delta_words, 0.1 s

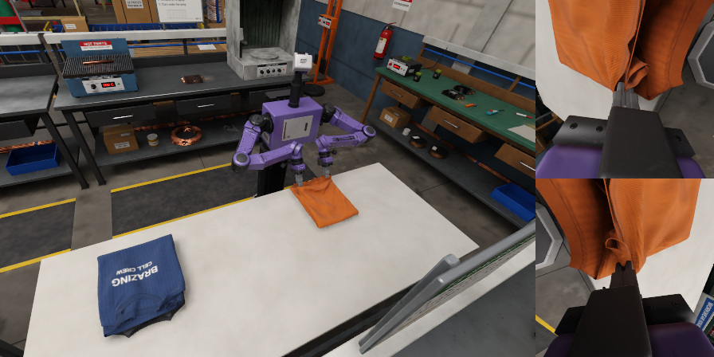R 261 1013 1084, 21 87 -45, 37 -49 -79, 4. L 434 1013 1167, 21 87 -45, -37 49 79, 3. Base. Camera 1909, 5 67 74, 100 -7 0

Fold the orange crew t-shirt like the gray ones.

R left 6 down 12 away 11 tipaway 3 tipleft 1 open 2 L left 5 down 12 away 12 tipaway 2 tipleft 1 close 3 B500500500
